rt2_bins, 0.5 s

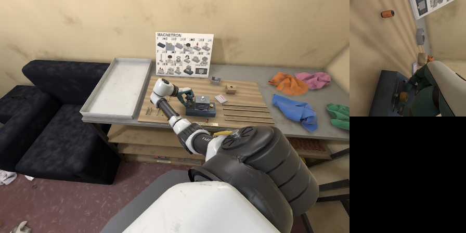R 404 -481 71, -64 -21 -74, 31 -95 0, 14, tips 15 26 124, 15 68 125, 6 42 70, -10 40 64, -22 39 56. Base. Head -41 53. Camera 48 -53 677, 45 -39 -80, -65 -76 0

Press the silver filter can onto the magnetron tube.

0 128 128 139 128 128 128 219 128 128 129 128 128 128 128 129 130 128 128 128 128 128 129 128 128 128 128 128
